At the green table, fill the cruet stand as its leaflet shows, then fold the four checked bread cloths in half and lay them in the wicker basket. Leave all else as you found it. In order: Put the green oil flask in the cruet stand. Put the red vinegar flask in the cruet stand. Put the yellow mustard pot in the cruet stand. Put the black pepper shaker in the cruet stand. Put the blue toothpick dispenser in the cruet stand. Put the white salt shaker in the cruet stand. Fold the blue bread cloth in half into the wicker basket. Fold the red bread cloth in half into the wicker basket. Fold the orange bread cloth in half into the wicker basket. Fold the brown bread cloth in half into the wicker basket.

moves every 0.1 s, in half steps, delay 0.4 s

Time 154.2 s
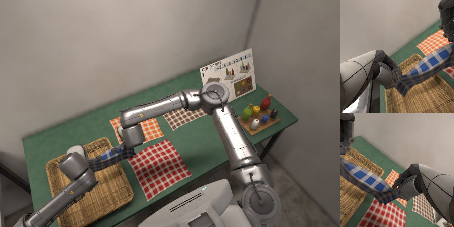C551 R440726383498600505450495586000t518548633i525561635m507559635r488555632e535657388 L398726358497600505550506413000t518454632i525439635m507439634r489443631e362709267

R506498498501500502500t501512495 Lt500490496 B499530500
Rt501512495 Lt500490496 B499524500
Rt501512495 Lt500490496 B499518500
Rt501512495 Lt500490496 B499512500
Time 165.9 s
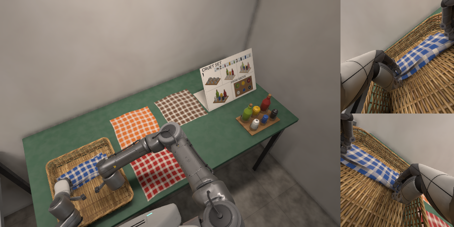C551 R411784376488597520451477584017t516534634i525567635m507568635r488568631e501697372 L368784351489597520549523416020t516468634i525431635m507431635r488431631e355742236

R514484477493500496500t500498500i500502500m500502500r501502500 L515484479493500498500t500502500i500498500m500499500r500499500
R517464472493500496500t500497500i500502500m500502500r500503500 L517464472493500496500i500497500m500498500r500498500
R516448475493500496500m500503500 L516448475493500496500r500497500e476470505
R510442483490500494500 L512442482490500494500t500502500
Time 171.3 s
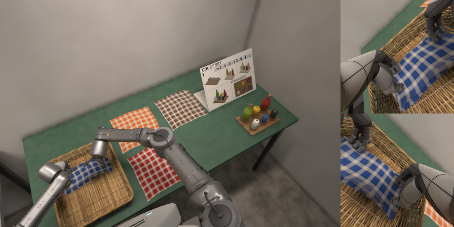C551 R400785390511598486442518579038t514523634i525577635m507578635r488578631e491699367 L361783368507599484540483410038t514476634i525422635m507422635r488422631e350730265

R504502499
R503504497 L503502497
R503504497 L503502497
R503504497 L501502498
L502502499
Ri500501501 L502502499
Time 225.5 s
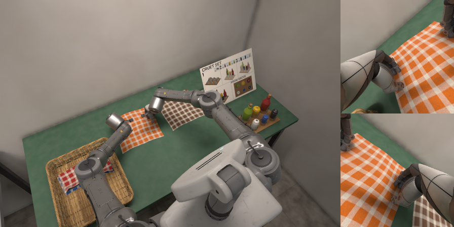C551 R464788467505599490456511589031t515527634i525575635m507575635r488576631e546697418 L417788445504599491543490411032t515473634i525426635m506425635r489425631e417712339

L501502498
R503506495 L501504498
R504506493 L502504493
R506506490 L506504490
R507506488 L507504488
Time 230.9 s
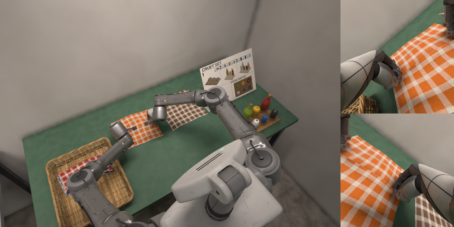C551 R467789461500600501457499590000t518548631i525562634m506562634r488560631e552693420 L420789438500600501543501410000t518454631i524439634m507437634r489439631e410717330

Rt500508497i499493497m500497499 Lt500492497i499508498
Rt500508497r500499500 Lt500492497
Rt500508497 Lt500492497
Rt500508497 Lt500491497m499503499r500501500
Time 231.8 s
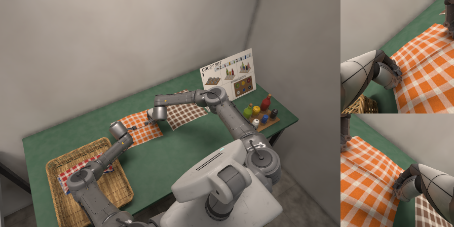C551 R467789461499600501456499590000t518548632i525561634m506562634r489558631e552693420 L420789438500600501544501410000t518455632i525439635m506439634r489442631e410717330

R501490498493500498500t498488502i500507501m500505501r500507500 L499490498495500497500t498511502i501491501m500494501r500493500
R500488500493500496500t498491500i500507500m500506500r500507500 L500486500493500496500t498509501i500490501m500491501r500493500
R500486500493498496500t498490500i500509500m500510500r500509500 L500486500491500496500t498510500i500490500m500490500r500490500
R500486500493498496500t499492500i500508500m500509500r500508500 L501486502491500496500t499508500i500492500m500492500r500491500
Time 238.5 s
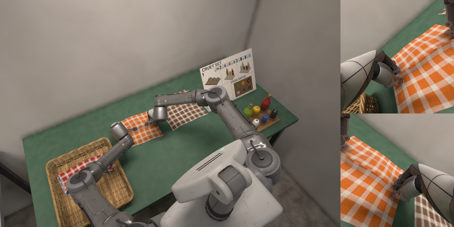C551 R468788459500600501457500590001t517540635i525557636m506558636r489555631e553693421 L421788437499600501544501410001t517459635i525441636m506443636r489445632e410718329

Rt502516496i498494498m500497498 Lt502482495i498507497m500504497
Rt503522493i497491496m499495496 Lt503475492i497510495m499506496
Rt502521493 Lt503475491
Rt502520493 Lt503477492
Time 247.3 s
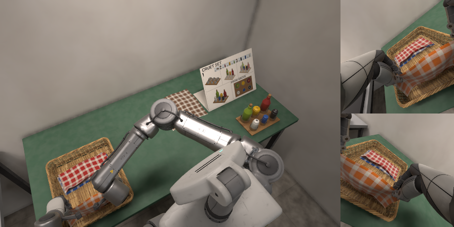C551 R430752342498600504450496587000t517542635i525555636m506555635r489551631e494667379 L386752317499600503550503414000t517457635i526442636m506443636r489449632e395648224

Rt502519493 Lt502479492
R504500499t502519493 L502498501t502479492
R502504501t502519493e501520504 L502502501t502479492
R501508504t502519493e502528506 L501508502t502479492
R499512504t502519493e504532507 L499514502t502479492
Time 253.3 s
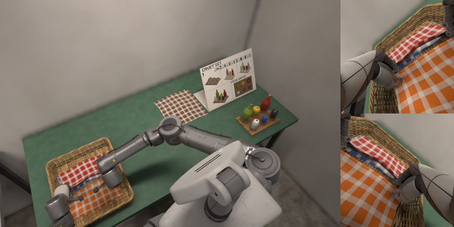C551 R416784368498600503450496587013t516536634i525565635m506565635r488566631e500700383 L371784342498600503550504413009t516462634i525437635m506436635r489436631e382689243

R497480511e501494502 L495478512i500497500r500497500
R497474513r500503500 L495472512t500502500
R497470511 L497470511t500499500i500501500m500500499r500501500
R496460507498500499500t499496500i500504500m500504500r500503500 L496460509498500501500t500502499i500497500m500497499r500498500
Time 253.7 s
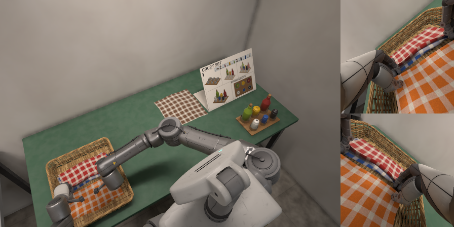C551 R414784370495599510450489586020t516532634i525568635m507569635r488569631e500701383 L370784345495599510549511414021t516468634i525431636m507431635r489430631e383692242

R499450504493500498500r500504500 L499450504495500497500t499504500i500496500m500495500r500496500
R501444504491500496500i500504500m500504500 L501444502493500496500r500495500
R501442504493500496500 L503440503493500496500
R503444503495500495500e497484503 L502444501493500496500i500499500e497450511
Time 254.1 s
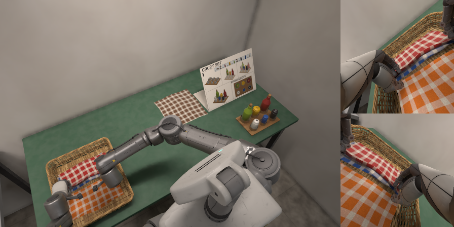C551 R413780373494599510451488586025t515530634i525571635m507571635r488572631e500698384 L369780347494599510549512414025t515470634i525429635m507429636r489428631e382689243

R502448501495500497500e502480508 L502448499493500498500
R502452499496500499500 L502450499495500497500
R502452499496500499500 L502452499495500497500
R502450499495500497500 L502448499496500499500
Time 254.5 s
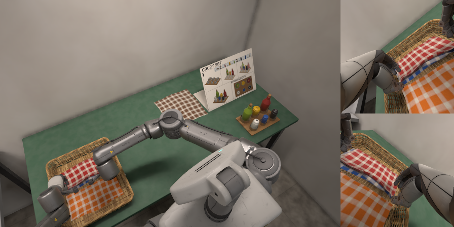C551 R412767374497600505450494587033t515526634i525576635m507576635r488576631e501691388 L368767348497600505550506413033t515474634i525425635m507424635r489424631e382677244

R504452499495500497500 L502452499496500499500
R504466499 L504466499
hold
hold
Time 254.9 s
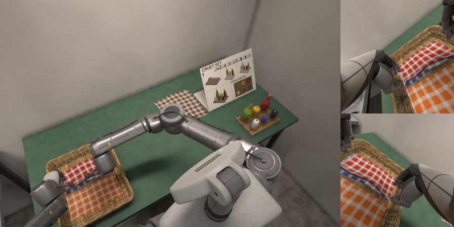C551 R412758374499600502450497587033t515526634i525576635m507576635r488576631e502686389 L368759348499600502550502413034t514474634i525424635m507424636r489424631e382671244

hold
R502498499
B500494500
B499483500
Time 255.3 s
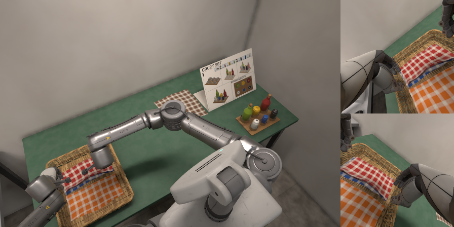C551 R412752373500600500450500587033t515526634i525576635m507576635r488576631e502683390 L368752348500600500550500413034t514474634i525424635m507424636r489424631e382667243

B499468501
L512492505 B499455501
B498445501
B498440500
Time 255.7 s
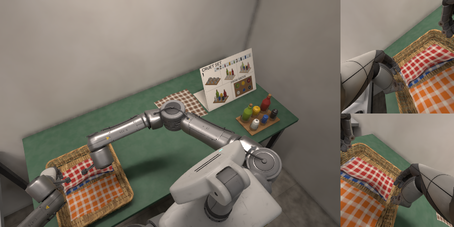C551 R412752374500600500450500587033t515526634i525576635m507576635r488576631e503683391 L368752348500600500550500413034t514474634i525424635m507424636r489424631e383667244

B498438500
B498440501
B498445501
B499454501
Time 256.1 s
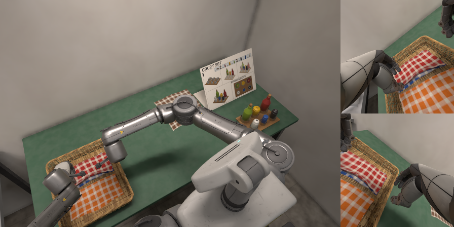C551 R431752384500600500450500587033t515526634i525576635m507576635r488576631e524682402 L387752358500600500550500413034t514474634i525424635m507424636r489424631e404667255

B499467500
B499481500
hold
hold
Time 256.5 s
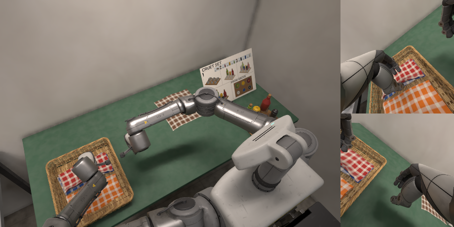C551 R453752395500600500450500587033t515526634i525576635m507576635r488576631e543683412 L409752369500600500550500414034t514474634i525424635m507424636r489424631e425667265

hold
hold
hold
hold
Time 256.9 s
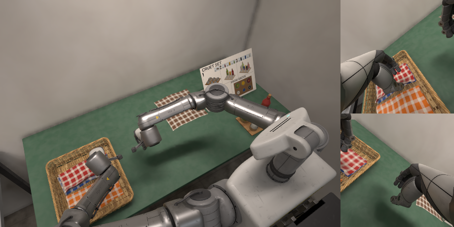C551 R459752398500600500450500587033t515526634i525576635m507576635r488576631e548683414 L415752372500600500550500414034t514474634i525424635m507424636r489424631e429667267

hold
hold
R512498507t500501500i500499500m500499500r500499500 L512498507t500499500i500501500m500501500r500501500
R526498520 L526498520
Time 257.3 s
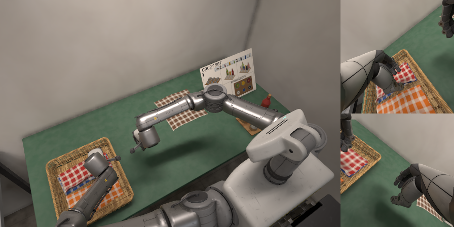C551 R458752397500600500450500587033t515526634i525576635m507576635r488576631e548682415 L414752372500600500550500414034t514474634i525424635m507424636r489424631e429667267

R543498534498502501500 L543496536498502501500
R554500543498502499500 L556498544
R562500549 L564498550498502499500
R564498550498502499500 L567500552498502499500
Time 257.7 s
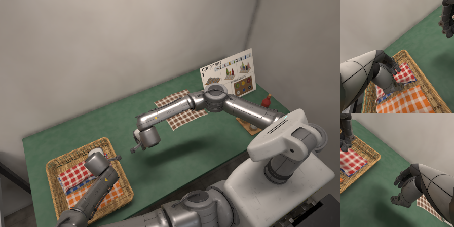C551 R459752399500600500450500587033t515526634i525575635m507576635r488576631e550682417 L416752373500600500550500414033t515474634i525425635m507425636r489424631e428668269

R567498554e562502549 L570498555
R567500554498502499500e563504545 L570498555500504500500e490530567
R568500556497502497500e563504540 L570498557498504499500e493526573
R567498554 L570498557e498530575
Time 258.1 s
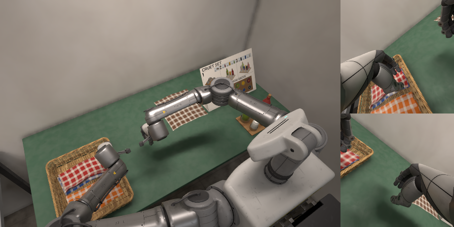C551 R470752408500600499451501587032t515527634i525575635m507575635r488575631e561681428 L427752383501600499549499413032t515473634i525425635m507425635r489425631e426674278

R567500554498502499500 L570500555498502499500e502530580
R567498554 L570500555
R570500555498502499500 L570500555498502499500
R568496556498502499500 L570496557
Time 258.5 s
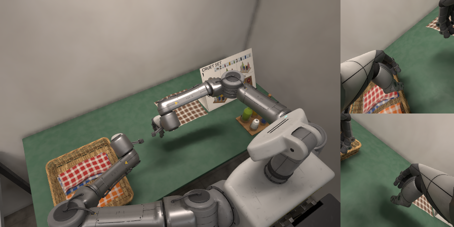C551 R484753420501600497452503588032t515527634i525575635m507575635r488575631e575681437 L441752395501600497547497412032t515473634i525425635m507425635r489425631e425680293

R567500554497502497500 L570498557499504498500
R567500554 L570500555e521518581
R567500554499502498500 L568498556498502501500
R567500554498504499500 L570498555498502501500
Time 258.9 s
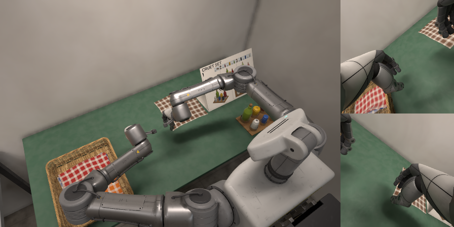C551 R498753432501600496453504588032t515527634i525575635m507575635r488575631e590680444 L455753407502600495546495411032t515473634i525425635m507425635r489425631e426686310

R568500556 L572500555498504499500
R570500555498502499500 L570500555
R567502554498502499500 L568502556499502498500
R565506552498502499500 L570504555499502498500e544512575
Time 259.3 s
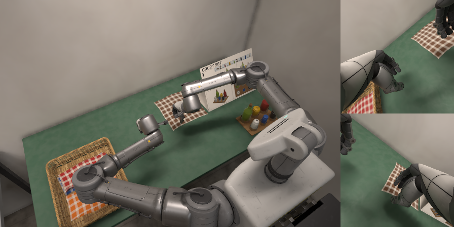C551 R511753444503600495454506589032t515527634i525575635m507575635r488575631e605678448 L469753420503600494544493411032t515473634i525425635m507425635r489425631e431690327

R565514552498502499500 L567514552498504501500e547512572
R564522550498502499500 L564522550498504501500e550518567
R559528546498502499500 L559528548498502499500e550522559
R551532540498502499500 L554530543499502498500
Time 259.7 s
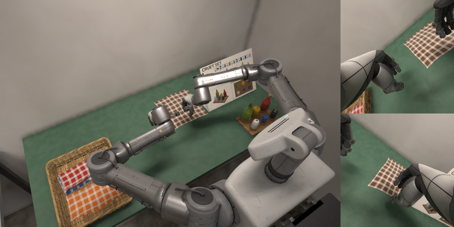C551 R524753454503600493456508589032t515527634i525575635m507575635r488575631e617677450 L482753430504600493543492410032t515473634i525425635m507425635r489425631e437693339

R541528534 L545528535499504498500
R535524528499502498500 L535524528
R526516520 L526516518
R518512512 L518512512500500500500
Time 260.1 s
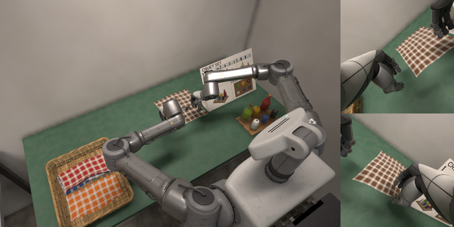C551 R538759467504599490457511590032t515527634i525575635m507575635r488575631e631679449 L496759443504599490541489409032t515473634i525425635m507425635r489425631e449697356

R509504504500500500500 L510506506
R502500499
hold
hold
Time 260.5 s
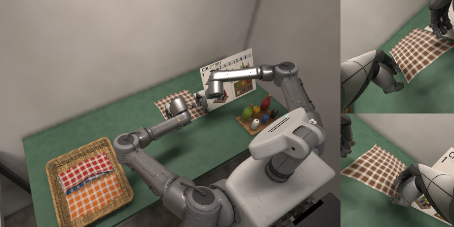C551 R545764473505599489458512590032t515527634i525575635m507575635r488575631e635680449 L504764449505599489539488409032t515473634i525425635m507425635r489425631e455700361

hold
hold
R499496496 L499498496
R496496495
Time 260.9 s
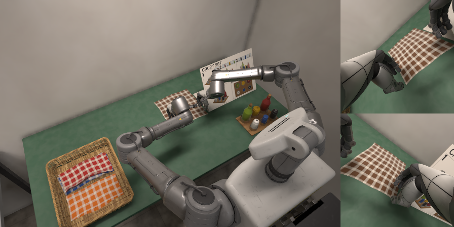C551 R545765473505599489458512590032t515527634i525575635m507575635r488575631e636680449 L504764450505599489539488409032t515473634i525425635m507425635r489425631e456700362

hold
L499498496
R499498498
hold
R499502498 L499502498
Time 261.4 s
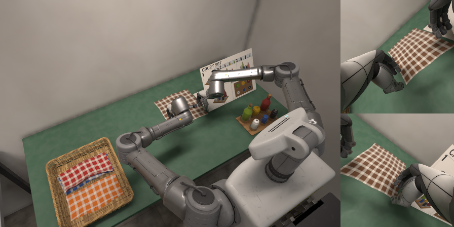C551 R545764473505599489458512590032t515527634i525575635m507575635r488575631e635680449 L504764449505599489539488409032t515473634i525425635m507425635r489425631e456700361

R500508500 L499510498
R500518500 L500518500
R502528501498500501500 L501526502
R502534501 L501534504
R503538503 L501540504500502500500e514518506
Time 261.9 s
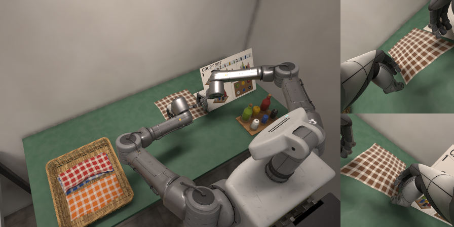C551 R545765473505599489458512590032t515527634i525575635m507575635r488575631e635681449 L504765449505599489539488409032t515473634i525425635m507425635r489425631e456700361

R501540504 L501542504
R501542504499500498500 L501542504499500498500
R502540506 L501540502
R501538504 L501538502
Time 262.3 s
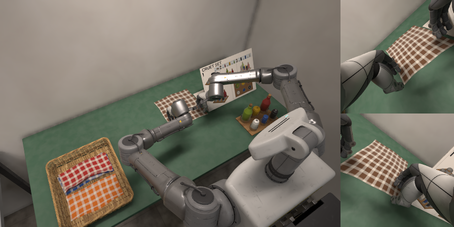C551 R545773474505599488458513590032t515527634i525575635m507575635r488575631e634685449 L504773451505599488538487409032t515473634i525425635m507425635r489425631e458705362

R502534501500500500500 L501532502
R502528501 L501528502500500500500
R500520500 L501520502
R500514500 L500514500
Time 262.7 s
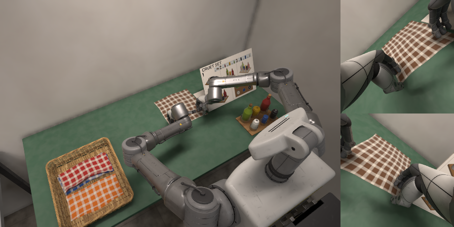C551 R546782476506599487458514590032t515527634i525575635m507575635r488575631e632690448 L505782452506599488538486409032t515473634i525425635m507425635r489425631e461710362

R500508500 L499508498
hold
L499500498
hold
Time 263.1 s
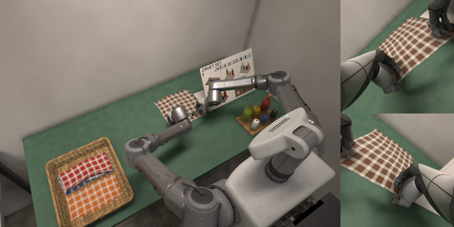C551 R546787476506599487458514590032t515527634i525575635m507575635r488575631e631693448 L505787453506599487538486409032t515473634i525425635m507425635r489425631e463713362

hold
R499498498
R499502496 L499500496
R501504496 L499502496
R501504496 L499504496
R501506496 L501506496
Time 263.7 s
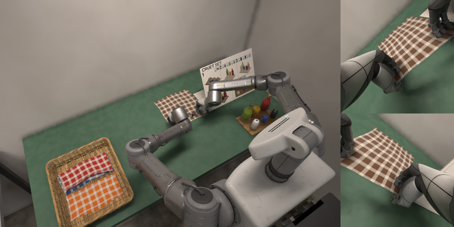C551 R546787477506599487458514590032t515527634i525575635m507575635r488575631e631694448 L505787453506599488538486409032t515473634i525425635m507425635r489425631e463713362

hold
R500506494 L501504496
R500506492i500500501 L500504492
R499504488 L499504488
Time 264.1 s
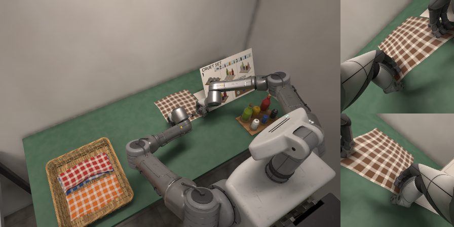C551 R546788477505599488458513590032t515527634i525575635m507575635r488575631e631694448 L505788453505599488538487409032t515473634i525425635m507425635r489425631e463713362

R499504484 L498504486
R498506480 L497502482i499502500
R497506476i501497500 L496504480i499504500
R497504474 L496504478i498505500
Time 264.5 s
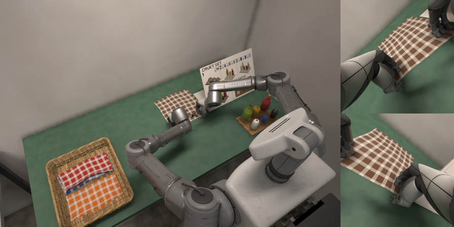C551 R546788476505599488458513590032t515527634i524575636m507575635r488575631e631694448 L505788452506599488538487409033t515473634i525424635m507425636r489425631e463714362

R497504474i501495499 L496504478i498506500
R497504476i501494499 L496504478i498507499
R498504478i501494499 L496502478i499507499
R498502478i500494499 L498502478i499507498
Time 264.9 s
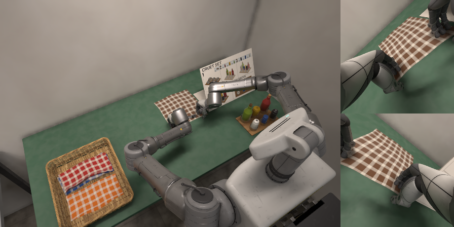C551 R546787473505599489459512590033t515527634i524578636m507575635r488575631e631694448 L505787450506599489538487408034t515473634i526421636m507425635r489425631e461714360

R498502478i500495499 L498502480
R498502478 L496500480i500503499
R498502480 L496500480i501498501
R498502480i500499500 L498502480i501496501
